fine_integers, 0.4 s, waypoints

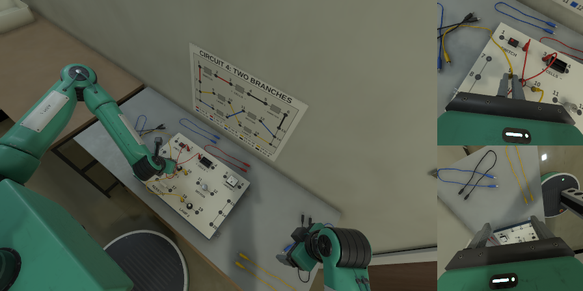R 474 -427 254, 3 17 -99, -99 17 0, 90. L 502 112 82, 56 18 -81, 31 -95 0, 9. Base. Camera 262 -276 898, 45 28 -84, 61 -79 6
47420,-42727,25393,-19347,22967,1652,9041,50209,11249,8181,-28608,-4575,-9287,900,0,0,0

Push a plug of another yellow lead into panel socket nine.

47427,-42741,25385,-19349,22969,1644,9040,50606,11370,7026,-28601,-4588,-9319,7,1,0,5
